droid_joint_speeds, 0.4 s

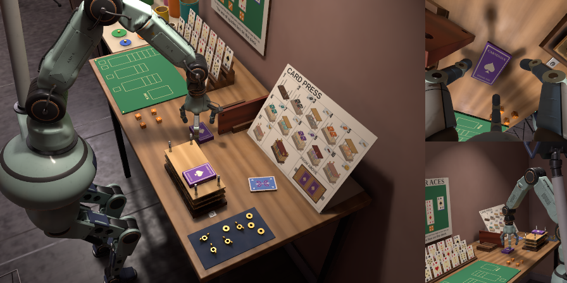R joints 17 22 109 4 40 159, 424 -132 56, 0 0 -100, -100 -2 0, 94, tips 0 -56 147, 48 28 147, -47 27 146. Torso joints 228. Base. Camera -27 -1146 1079, 32 63 -71, 89 -45 0

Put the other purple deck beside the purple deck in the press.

[-0.02, 0.13, 0.03, 0.01, -0.17, 0.01, 0.33, 0.000, 0.000, 0.000, 0.000, 0.000, 0.000, 0.000, 0.000, 0.000, 0.000, 0.000, 0.000, 0.000]
